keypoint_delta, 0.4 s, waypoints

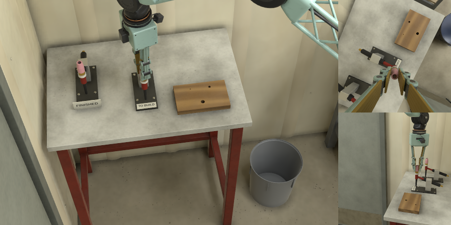R -131 1414 1269, 0 100 0, 42 0 -91, 24. Camera 1593, -2 79 61, 100 3 0

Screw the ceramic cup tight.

R499500500528500497473500500
